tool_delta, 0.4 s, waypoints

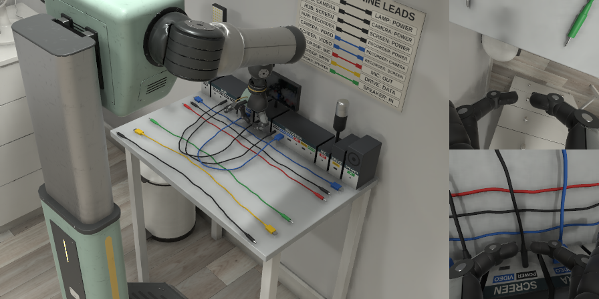R 114 1126 1602, -7 99 8, -67 -10 73, 14, tips 0 -17 129, 23 99 132, 0 15 130, -23 99 132. L -252 1095 1743, -11 98 19, -55 10 -83, 14, tips 0 17 129, 23 -103 129, 0 -15 131, -23 -102 130. Base. Camera 1156, 1 61 79, 100 -2 0

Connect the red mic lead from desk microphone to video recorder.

R505502483500500500501t500499501i500504497m500500500r500503497 L500500500500500500499t500500500i500500500m500500500r500499499
